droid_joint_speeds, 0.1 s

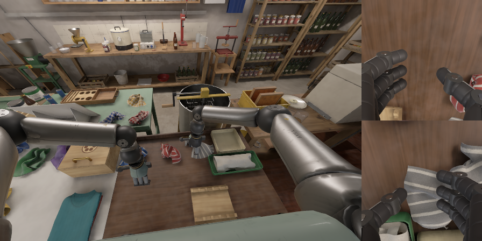R joints 75 26 -101 83 -71 -12 146, 534 -143 70, 0 -2 -100, 100 1 0, 39, tips 0 -29 145, 23 28 146, 0 28 147, -23 28 146. L joints 89 36 -114 124 -69 -14 -4, 376 152 132, -1 0 -100, 100 0 -1, 40, tips 0 30 145, 23 -28 146, 0 -28 147, -23 -28 146. Torso joints 851. Base. Camera 136 -8 778, 68 -8 -73, -11 -99 0

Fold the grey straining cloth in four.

[-0.07, 0.01, 0.01, -0.03, 0.03, -0.04, 0.10, 0.72, 0.000, -0.040, 0.010, 0.000, 0.020, 0.010, 0.000, 0.010, 0.000, 0.000, 0.010, 0.000, 0.00, 0.00, 0.00, 0.00, 0.00, 0.00, 0.00, 0.68, 0.000, 0.000, 0.000, 0.000, 0.000, 0.000, 0.000, 0.000, 0.000, 0.000, 0.000, 0.000, 0.000, 0.000, 0.000, 0.00]
